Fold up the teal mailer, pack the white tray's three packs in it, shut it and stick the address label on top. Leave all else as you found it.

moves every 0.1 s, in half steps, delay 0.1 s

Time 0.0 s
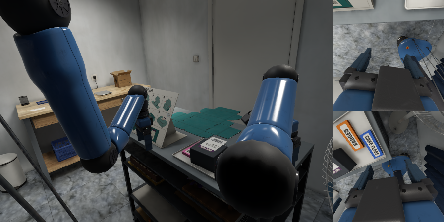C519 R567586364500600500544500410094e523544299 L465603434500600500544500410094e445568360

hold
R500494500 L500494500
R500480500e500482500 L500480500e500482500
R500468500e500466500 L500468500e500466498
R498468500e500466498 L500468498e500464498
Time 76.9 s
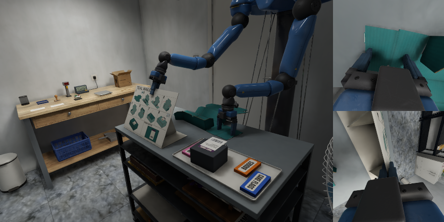C519 R471568520461587468433450445011e564530573 L572624490492600495450500586089e655562503

R494506497
hold
R498498500
R505482505
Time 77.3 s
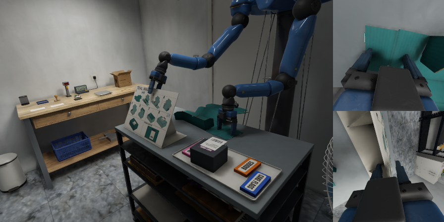C519 R471568520461586468433450445040e564531573 L572624490492600495450500586089e655562503

R512466512500502498500
R521454521500504498500
R529464526497514493492
R536490531494530483500
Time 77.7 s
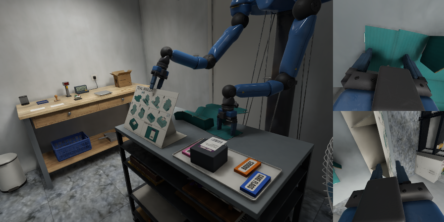C519 R476560524461586469432450446040e567534574 L572624490492600495450500586089e655562503

R542520534494544475484
R543538537490554472500
R543548537488560470491
R543552537489564466500
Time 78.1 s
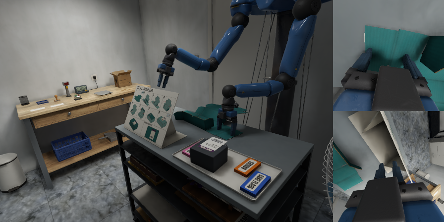C519 R485560531465590474415457468024e572540577 L572624490492600495450500586089e655562503

R542558532491564466494
R534566527490562468500
R523574522488562468500
R514582514488560468500
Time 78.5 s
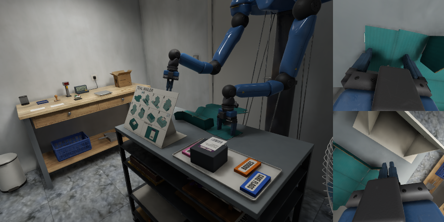C519 R496573540477595480404482522008e577545581 L572624490492600495450500586089e655562503

R511590510490560468500
R507594507490562468500
R505594507488560470492
R505594505490556474500
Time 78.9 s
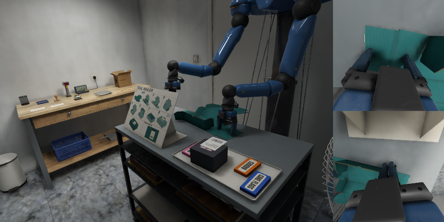C519 R500592543491598480424507565008e578546584 L572624490492600495450500586089e655562503

R504594499493540481500
R501594492497518490500
R498584488
R497566490
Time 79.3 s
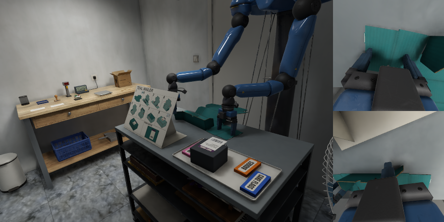C519 R502612543499597475448521583000e576545584 L572624490492600495450500586089e655562503

R497540492500500502500
R497518495
hold
hold
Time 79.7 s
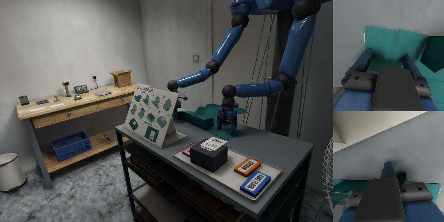C519 R502621542498597475448520583000e575544583 L572624490492600495450500586089e655562503

hold
R502506512503500492500
R512508532506500487500
R519510549505500480500
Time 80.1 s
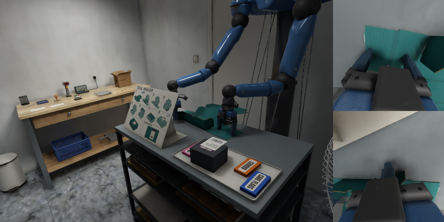C519 R504621544502597477449521583000e575544584 L572624490492600495450500586089e655562503

R528510559504500474500
R535506554499500476500
R540504544495500481500
R551504524491500495500
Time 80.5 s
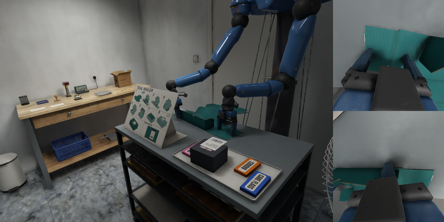C519 R511622556517596477453528584000e574545588 L572624490492600495450500586089e655562503

R560502503489500508500
R562500479487500520500
R554496459484498526500
R534498448487498520500
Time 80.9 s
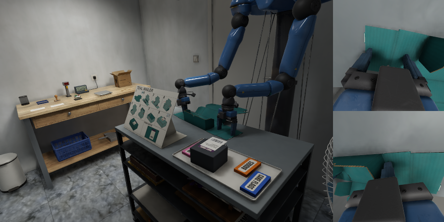C519 R525621556508594468450532581000e593556594 L572624490492600495450500586089e655562503

R515500441492500511500
R496502441497500506500
R485504449
R486504470
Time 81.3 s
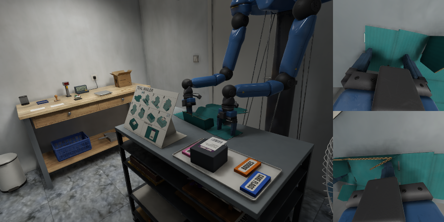C519 R528621544500593464447531579000e602559594 L572624490492600495450500586089e655562503

R495502489
R516502504501500494500
R536502515504500488500
R549502537504500486500
